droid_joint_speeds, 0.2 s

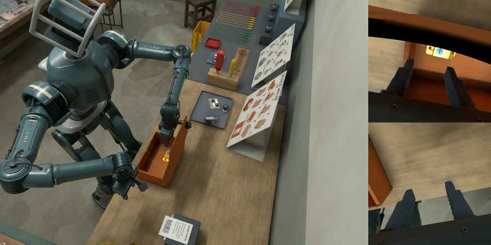R joints 104 57 -111 107 -84 79 -141, 441 -272 134, -1 1 -100, 15 -99 -1, 48. L joints 94 20 -104 95 93 -78 82, 442 41 100, -1 1 -100, 13 -99 -1, 48. Torso joints 385. Base. Camera 804 -584 1100, -27 58 -77, 88 47 5

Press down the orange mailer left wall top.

[-0.01, -0.01, 0.00, -0.02, 0.00, 0.00, 0.00, 0.57, -0.13, 0.02, -0.07, -0.02, -0.13, 0.10, 0.00, 0.56, 0.000, 0.000, 0.000, 0.00]
